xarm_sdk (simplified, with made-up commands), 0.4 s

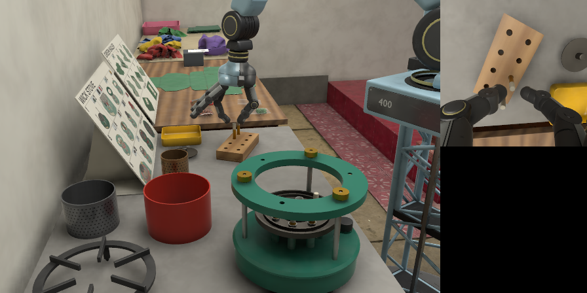R 290 -514 102, 8 -3 -100, 87 -49 8, 20, tips 0 -22 176, 30 124 157, 0 21 178, -30 124 157. Base. Camera 966 553 540, -46 -79 -39, -86 51 -3
arm.set_servo_cartesian([289.8, -514.4, 101.8, 175.3, -0.6, 60.8])
arm.set_gripper_position(110)
arm.move_thumb(0.0, -22.5, 175.8)
arm.move_index(30.3, 124.2, 157.1)
arm.move_middle(0.0, 20.6, 177.9)
arm.move_ring(-30.3, 124.4, 157.1)
base.move(0.0, 0.0, 0.0)

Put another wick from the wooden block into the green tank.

arm.set_servo_cartesian([290.3, -514.6, 85.4, 175.4, -0.1, 60.8])
arm.set_gripper_position(27)
arm.move_thumb(0.0, -14.3, 175.8)
arm.move_index(30.3, 124.4, 156.9)
arm.move_middle(0.0, 12.3, 177.9)
arm.move_ring(-30.3, 124.4, 157.0)
